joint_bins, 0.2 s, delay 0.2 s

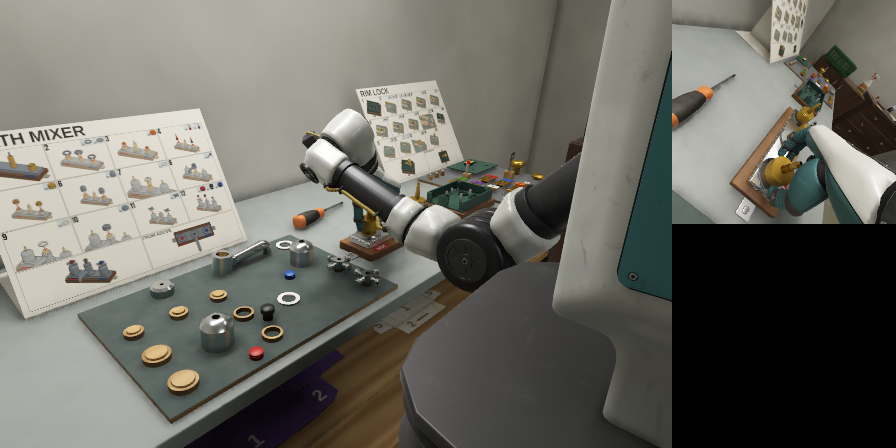R joints 36 1 74 -37 -101 75, 540 -342 67, 0 0 -100, 9 -100 0, 43, tips 15 18 124, 24 76 125, 6 75 125, -10 41 61, -22 39 56. Torso joints 352. Base. Camera 6 358 434, 61 -69 -39, -74 -67 2

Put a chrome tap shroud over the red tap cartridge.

130 128 130 127 125 126 147 128 121 128 128 134 128 128 134 128 128 128 129 128 128 129 128 128 128 128
